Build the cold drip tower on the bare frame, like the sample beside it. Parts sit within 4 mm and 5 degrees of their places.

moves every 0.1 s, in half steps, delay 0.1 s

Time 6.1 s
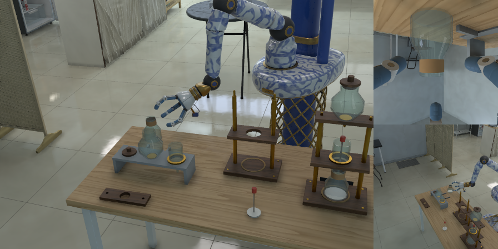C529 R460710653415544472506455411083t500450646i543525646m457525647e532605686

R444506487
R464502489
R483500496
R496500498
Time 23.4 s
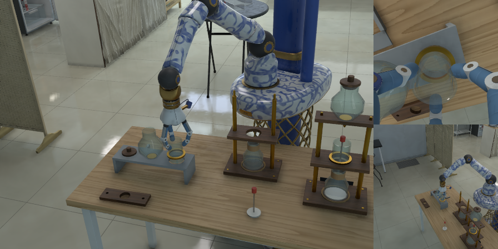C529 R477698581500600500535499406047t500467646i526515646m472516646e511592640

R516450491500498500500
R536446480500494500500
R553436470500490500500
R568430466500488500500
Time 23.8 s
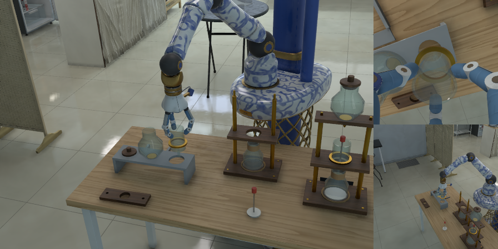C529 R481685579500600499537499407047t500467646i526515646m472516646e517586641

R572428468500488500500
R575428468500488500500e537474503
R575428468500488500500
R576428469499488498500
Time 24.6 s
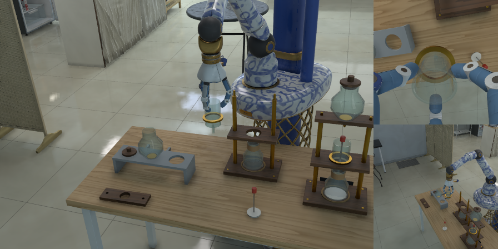C529 R514654566499600499553499415047t500467646i526515646m472516646e535574643

R586434506499488498500
R586442524500488500500
R585454541502488499500
R572484557502492499500
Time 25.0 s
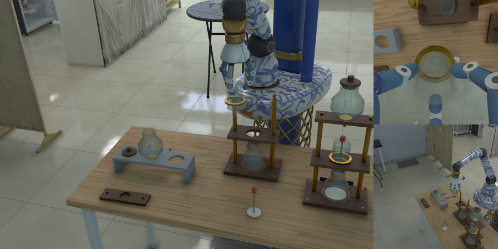C529 R533641567499600498560499420047t500467646i526515646m472516646e545568647

R559520566502494499500
R542556559
R527582548
R516594531
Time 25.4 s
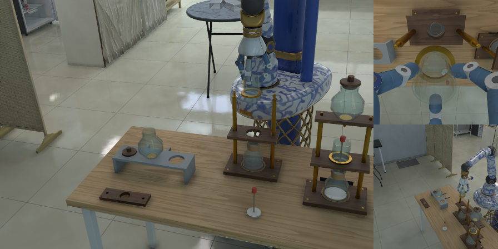C529 R546644580499600499564500423047t500467646i526515646m472516646e558563658

R507590518502498499500
R502568509m520486491
R501544504
R501522502
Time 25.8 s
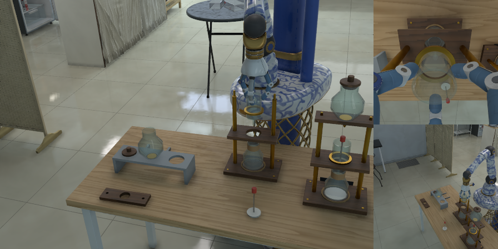C529 R548663585500600500565500424047t500467646i526515646m472516646e556563656

hold
hold
hold
hold
R500512500
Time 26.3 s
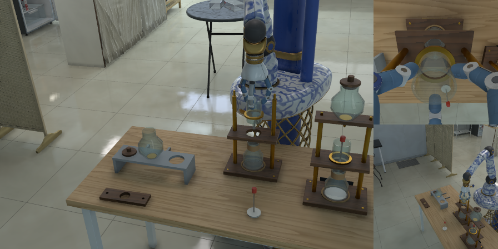C529 R548666585500600500565500424047t500467646i526515646m472515646e555564655

R501528502
R500538503
R500538503
R501536502501500502500
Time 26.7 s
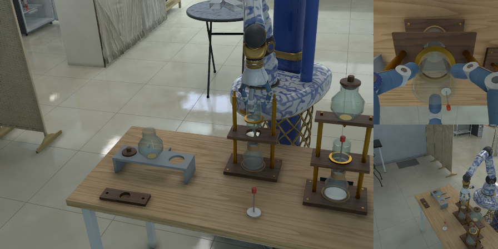C529 R548672585500600500565500424047t500467646i526515646m472515646e552565653

R503532500
R500526500
R498522501
R501522502
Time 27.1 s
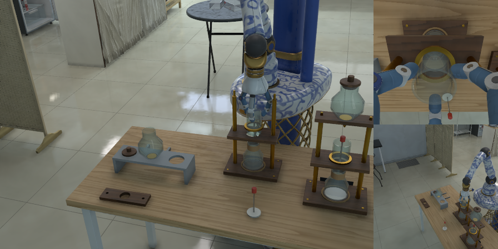C529 R548679585500600501565501424047t500467646i526515646m472515646e548567648

R500520500i482488492e485506489
R500518500e485506492
R500514500
hold
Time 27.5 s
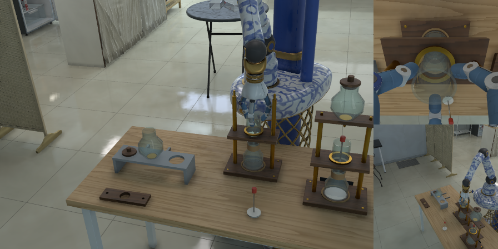C529 R549684585500600500565501424047t500467646i526515646m472515646e546568646

hold
R498502501t500513496i486491495m515490494
Rt500504499i495497499m505496499
Rt500499500i501500500m499500500
R500502500t500499500i501501500m499500500
Rt500498500i502501500m499501500
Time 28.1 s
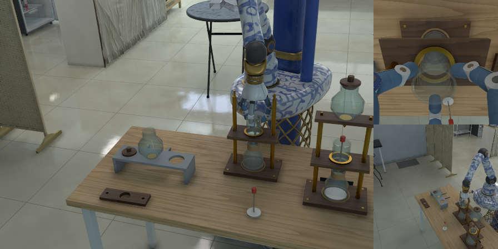C529 R548684585499600500565501424050t500466646i527516646m470516647e546568646

Rt500498500i502501500m498501500
Rt500494500i506504500m495503500
Ri506504500m495503500
Rt500497500
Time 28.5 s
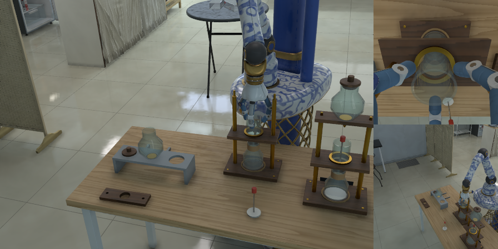C529 R548685585499600500565501424058t500462646i531518647m467518647e546569645

Ri503501500
Rm500501500
Ri501500500
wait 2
R500482500t500499500i501501500m499500500
R500462500
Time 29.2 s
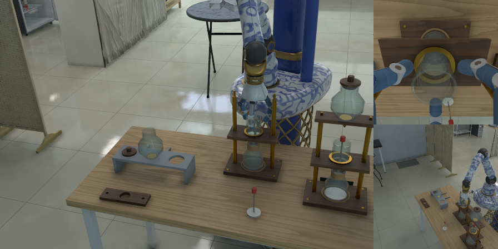C529 R548685585500600500565501424064t500460646i535520647m465520647e546568645

R500438500
R499418498
R497402500
R497394497500500500500
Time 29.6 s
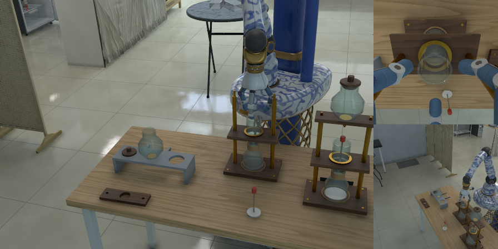C529 R548672585499600500565501424066t500459646i535521646m464520647e552565652

R492392488
R486396478
R475412458
R465434440
